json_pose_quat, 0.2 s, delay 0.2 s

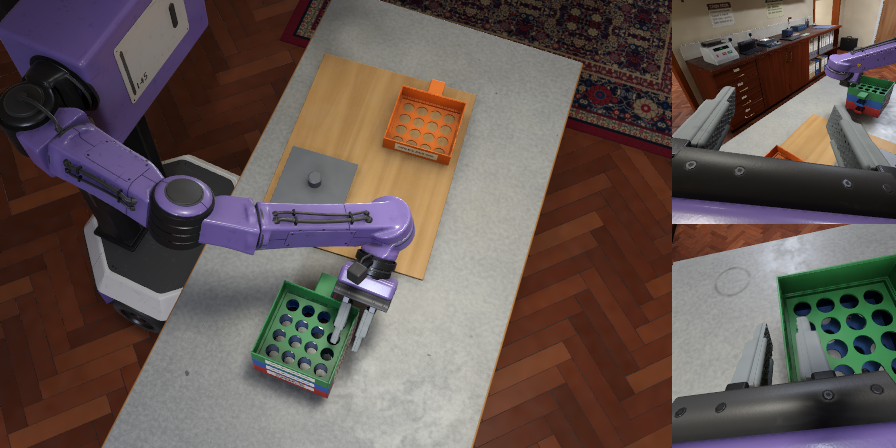R 648 -293 911, 4 -82 -57, -100 -6 2, 27. L 460 288 1146, 74 -67 -7, -66 -70 -28, 94. Base. Camera 762 -656 2101, -17 41 -89, 90 43 3
{"right": {"position": [0.648, -0.293, 0.911], "rotation": [0.325, 0.648, -0.603, 0.333], "gripper": 0.027}, "left": {"position": [0.460, 0.288, 1.146], "rotation": [0.156, 0.638, -0.358, 0.664], "gripper": 0.094}, "base": [0.000, 0.000, 0.000]}

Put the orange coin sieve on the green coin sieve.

{"right": {"position": [0.647, -0.286, 0.930], "rotation": [0.326, 0.648, -0.602, 0.333]}}
